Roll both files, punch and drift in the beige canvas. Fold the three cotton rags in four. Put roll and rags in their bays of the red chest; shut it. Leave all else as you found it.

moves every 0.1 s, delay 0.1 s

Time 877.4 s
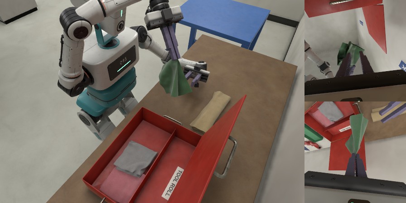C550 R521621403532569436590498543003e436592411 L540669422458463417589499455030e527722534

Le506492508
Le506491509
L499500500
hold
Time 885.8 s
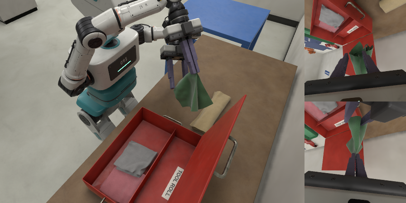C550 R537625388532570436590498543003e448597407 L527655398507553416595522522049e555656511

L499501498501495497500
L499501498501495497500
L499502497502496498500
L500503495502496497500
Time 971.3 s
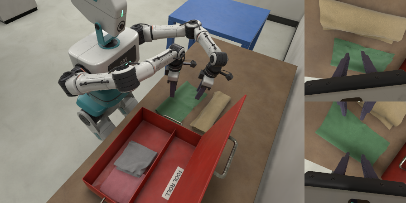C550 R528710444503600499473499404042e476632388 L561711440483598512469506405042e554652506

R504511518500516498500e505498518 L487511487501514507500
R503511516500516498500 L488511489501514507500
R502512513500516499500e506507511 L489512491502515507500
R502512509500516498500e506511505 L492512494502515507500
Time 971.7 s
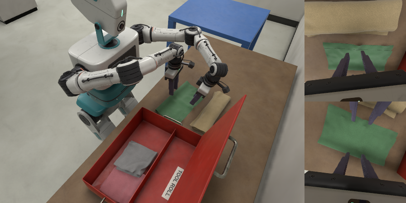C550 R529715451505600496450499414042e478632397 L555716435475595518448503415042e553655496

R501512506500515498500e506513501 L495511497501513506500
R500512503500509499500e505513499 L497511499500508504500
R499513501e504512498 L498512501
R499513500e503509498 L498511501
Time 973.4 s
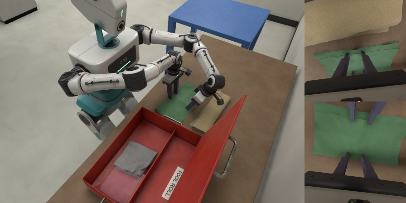C550 R530727454506600495435500424038e483641398 L552726434472593524435500424038e552662490

hold
R500501500500500500493 L500503500500500500493
hold
R500501500500500500494 L500503500500500500494
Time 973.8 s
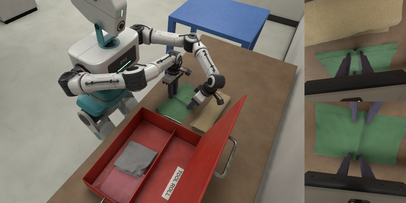C550 R530727454506600495435500424031e483641398 L552726434472593524435500424031e552662491

hold
R500501500500500500496 L500503500500500500495
hold
hold
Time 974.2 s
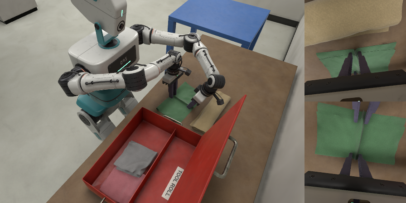C550 R530727454506600495435500424021e483641398 L552726434472593524435500424020e552662491

hold
R501501499500500500493 L500503501500500500494
hold
hold
R500501500500500501495 L500503500501500501494
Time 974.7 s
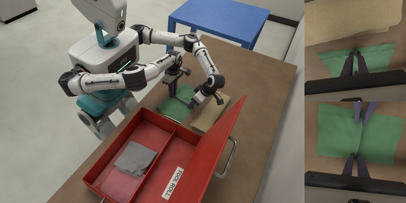C550 R530727453506600495435500424014e483641398 L552726434472593524435500424015e552662491

hold
L500503500500500500500
R500500500
R500500500500500500495 L500503500500500500495
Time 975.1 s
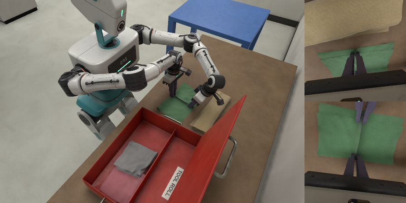C550 R530727453505600495435500424008e483642398 L552726434472593524435500424008e552662490

L500502500
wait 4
R501499500
hold
R500500500
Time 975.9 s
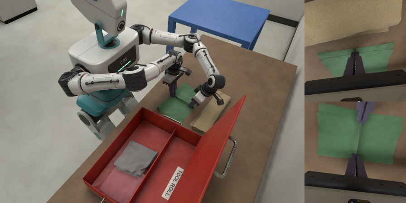C550 R530727453506600495435500424004e483641398 L552726434472593524435500424004e552662490

hold
hold
hold
R500496500 L500497501
R500491500 L500492501
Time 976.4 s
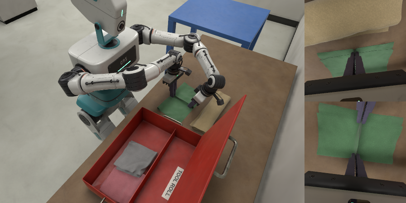C550 R530727453506600495435500424004e483641398 L552726434472593524435500424003e552662490

R500487500 L500487500e499489500
R500486500 L500485500e499488501
R500484500 L500484500
R500482501 L500483500
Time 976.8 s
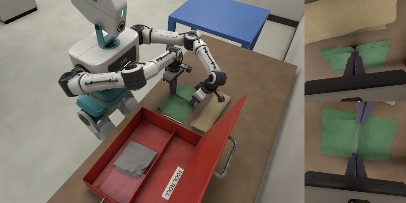C550 R530721453506600495435500424004e482639398 L552720434472593524435500424003e552659491

R500480500500499500500 L500480500500499500500e498486500
R500476500 L500476500e497480501
R499472500500499500500 L500472500500499500500e496479499
R499469500 L500469501e495478499
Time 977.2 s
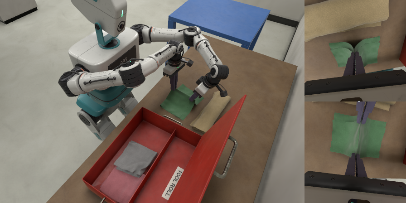C550 R530711454506600495436500423004e480635398 L552711435472593524436500423003e551652491

R499468500500499500500 L500467502501499500500e493476500
R499467501 L500467502500498500500e493475499
R499468500500499500500 L500468502e493478499
R499470500500497500500 L499469502500498501500e493483499
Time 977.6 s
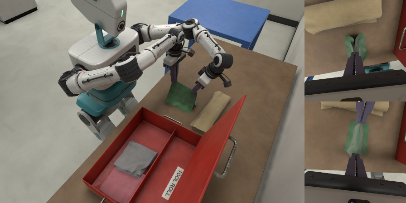C550 R529696454506600496437500422004e478629398 L552696435471593523437500422003e549642490

R498472497499491501500 L498471501500491500500e493481504
R495473494498485501500 L497473501499485499500e495481511
R492473489498482500500 L496473503498482499500e497483518
R489473485498482501500 L494473504497481499500
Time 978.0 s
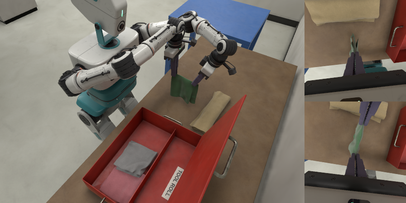C550 R527683452506600495451499413004e475625399 L551683436469594517451500413003e546633492

R487474482498482501500 L494473504497481499500
R486475481498481501500 L494475505498481499500
R486477480498481501500 L494477505498482500500
R487479481498482501500 L494479504498482500500e496488521
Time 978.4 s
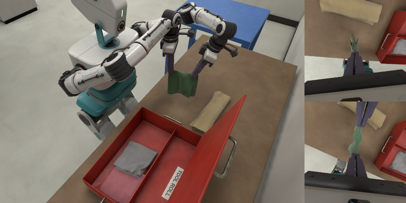C550 R522672444507600495478496402004e471621392 L549672438468595504478497403003e545628502

R489483485498482501500 L495482503498481499500
R492487489498483501500e492495493 L496486502498483499500
R496493494498489501500 L498493501499490500500
hold
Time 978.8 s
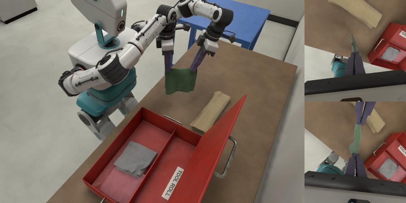C550 R517665438508599494504493400004e466619386 L547665439469595493503493400003e544623511

R500500500 L501500500500499500500
hold
hold
hold
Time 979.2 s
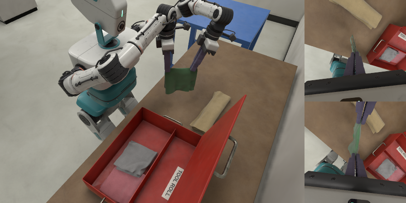C550 R517665438508599493505493400004e466619387 L547664439469595492505493400003e544623512

hold
hold
hold
hold
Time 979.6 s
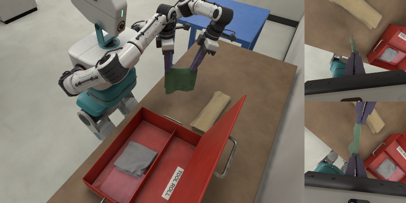C550 R517665438508599493505493400004e466619387 L547664439469595492505493400003e544623512

hold
R493498491500492499500e491495489 L490498497500493498500
R485495482499485499500e481491480 L481495493499485497500
R479492477499483499500e480494476 L475492491499482496500
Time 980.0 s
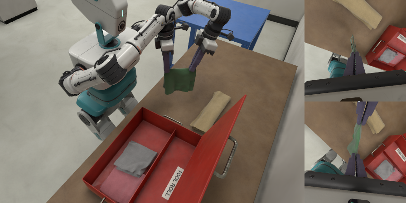C550 R515664435509599494513492401004e464618385 L544664438472595490512493401003e543622513

R478492476498483500500e477495476 L473492491499482497500
R478492474498483500500e474494476 L471492491499483498500
R476491472498483500500e473497475 L469491491499483498500
R474492471498483500500e469497476 L467492489499482497500
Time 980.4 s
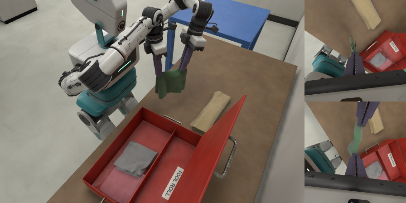C550 R506661424512599494538490408004e454615373 L532660434481596482538491408003e539616518

R474493471498483500500e468500476 L467493489499482497500
R474495472498482500500e472506476 L467495489499483497500
R474497473498483500500e474509476 L466497489500484498500e487487492
R473499473498487500500e468506480 L464499488500486498500e489490486
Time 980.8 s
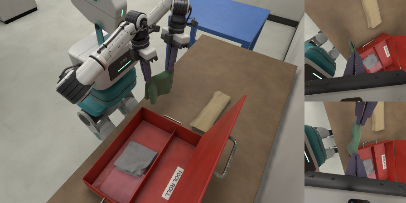C550 R494658411515599495561487422004e440616362 L517658430492597477560487421003e531608519

R471501474499491500500e464506482 L462501486501490499500e491492481
R467502476499492500500e464511481 L458503485501492499500e488491476
R464504476500492501500e465516481 L456504483501492499500e487492472
R462505477500492501500 L455504483501492499500e484492470
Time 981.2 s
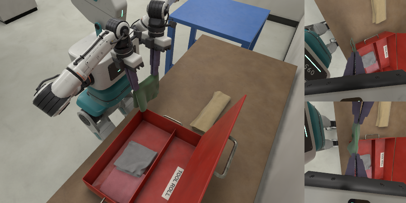C550 R480659400516599496572485432004e424620353 L499659423498597478572486432003e526603510

R462505478499492501500 L456505483501491499500e483494468
R464504480499492500500 L459505484501491499500
R467504483500492500500 L463505485501492499500e479495472
R473504486500492501500 L468504488500492499500e482498475
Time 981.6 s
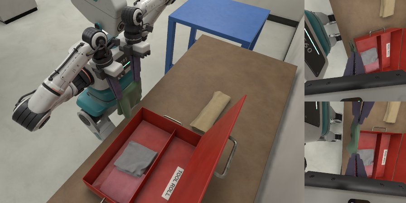C550 R466661392517598497579484440004e408629346 L482660417502598479579485440003e517600496

R479503489499493501500 L475503491500492499500
R489502494499496501500 L487501495
R496500498
hold
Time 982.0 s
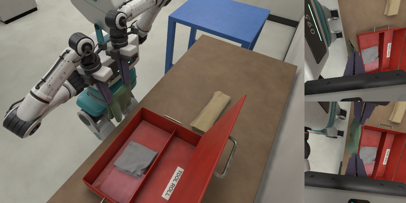C550 R456662387517599498584485448004e399635344 L471662412506598480584484448003e509599488

R501500500
hold
hold
hold
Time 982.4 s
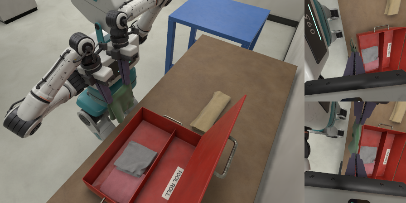C550 R456662387517599498584485448004e399635344 L471662412506598480584484448003e510599488

hold
hold
hold
hold
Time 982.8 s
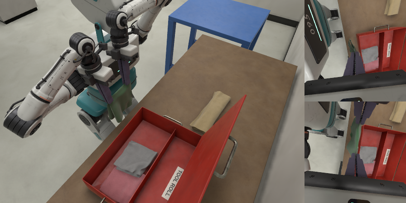C550 R456662387517599498584485448004e399635344 L471662412506598480584484448003e510599488

hold
hold
hold
hold
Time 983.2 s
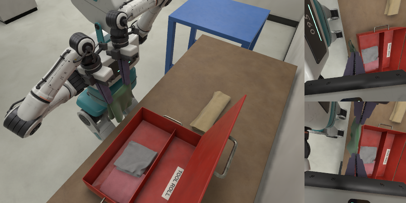C550 R456662387517599498584485448004e399635344 L472662412506598480584484448003e510599488

hold
hold
hold
hold
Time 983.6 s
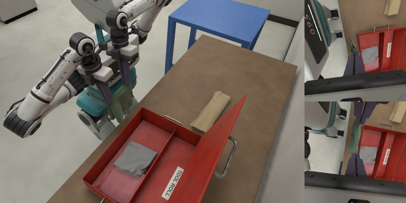C550 R456662387517599498584485448004e399635344 L472662412506598480584484448003e510599488

hold
hold
hold
hold
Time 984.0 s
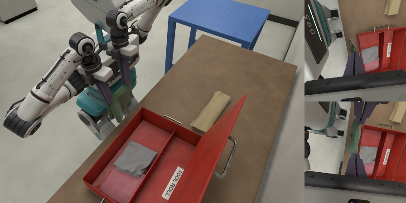C550 R456662387517599498584485448004e399635344 L472662412506598480584484448003e510599488

hold
hold
R498508498 L498508497501499500500
R497516495 L497517495502499499500
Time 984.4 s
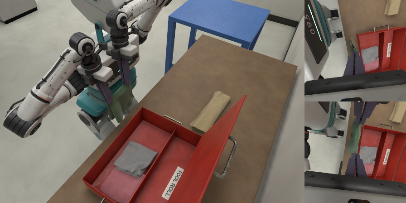C550 R456662387517599498584485448004e399635344 L472662412506598480584484448003e510599488

R496521493 L496522493502500498500
R496522493 L496522493502500499500
R498521494 L498520494502499499500e495503489
R500517495 L500517495e495502492
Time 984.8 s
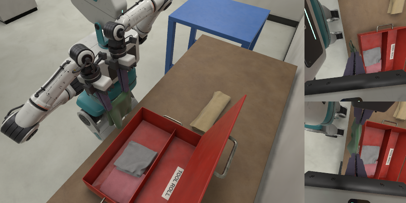C550 R455671384517599498584485448004e395641342 L470670410508598483584485448003e508601482

R505512494 L505512494501500500500e501504494
R511507492 L512508492
R517505490501499501500 L517506490501500501500
R520505488 L520506488
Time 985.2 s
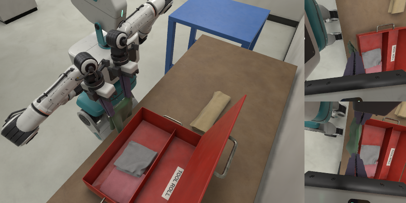C550 R458677381516599499584485448004e393645341 L473676406508599485584486448003e508603479

R521507487500500501500 L522507487
R521509487e510499498 L521508488500500501500e509507496
R522510487500500500500 L521510488e508508495
R522511487500500500500 L521511487e508510493
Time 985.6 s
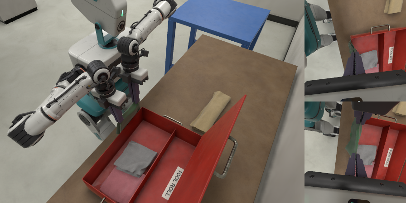C550 R466680376514599500585488448004e399645340 L481679401506599486584487448003e513607476

R521515487 L522515486e508510493
R521518487499500498500 L522518487499499499500e507509493
R521520487498500497500 L521521487499499498500e506509493
R521523488499500497500 L520523488499500498500
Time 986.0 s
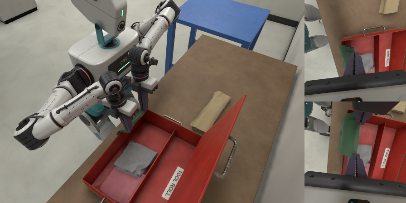C550 R477687369515599499585487448004e403647339 L492687395507599486585487448003e517611473

R520526488499500498500 L520526488499500498500
R519528489499500498500 L519528488498500498500
R517529490 L517530490
R516530490 L516530491e504513492
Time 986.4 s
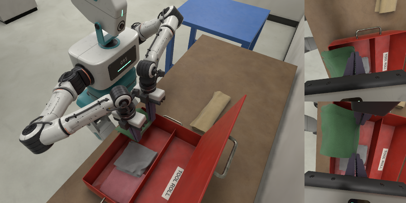C550 R485699364517598498584484448004e406651338 L501699390509598485584484448003e520617469

R515529491 L514529491
R513527492500500501500 L513527492500500501500
R511524493e508505499 L512524493501500502500
R511522494501499501500e509502500 L511522494
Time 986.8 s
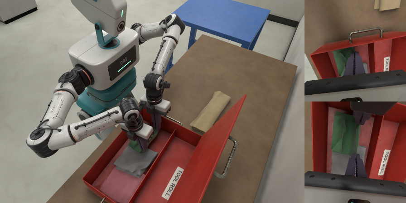C550 R491711361517599498584485448004e410656337 L506710386509598485584485448003e523624466

R510520494501500502500e511503500 L510520494501500501500
R510517494501500502500e512506500 L511517493501500502500
R510513494501500501500 L510513494501500502500
R507511495501500501500 L507511496501499501500
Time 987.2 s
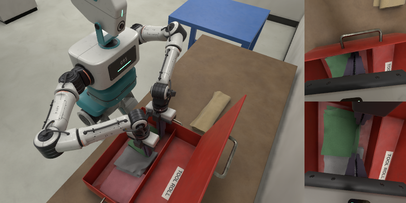C550 R496720358514599500585489448004e414658337 L512720383505599487585489448003e525631462

R503506498 L503506498
R501502499 L501502499500500500500
hold
hold
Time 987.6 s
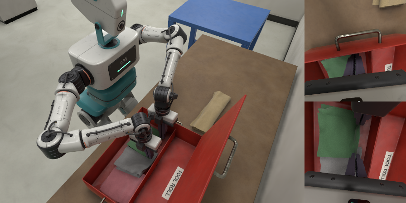C550 R498722357513599501585489448004e416659337 L513722382505599487585489448003e526634461

R502502499 L502501499
R503502498500500500510 L503502498500500500510
R502502498500500501504 L503502498500500500505
R501502499500500500509 L502502499500500500509
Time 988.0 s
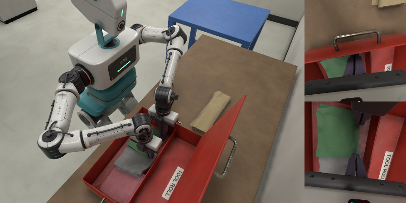C550 R499723356513599501585490448004e417659337 L514722382504599487585490448003e526635461

hold
R501500500500500500505 L500500500500500500506
hold
hold
